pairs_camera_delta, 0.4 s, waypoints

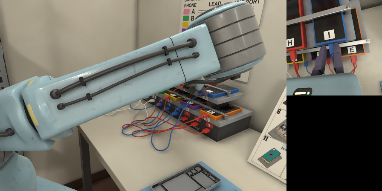R 225 -11 762, 60 51 62, 55 30 -78, 18. Base. Camera 1213, 3 -94 -34

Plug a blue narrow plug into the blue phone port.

position x=-2 y=-2 z=-2 rotation rx=+0.0 ry=+0.0 rz=-0.1 grip=+7 | base forward=+0 left=+0 turn_left=+0.0
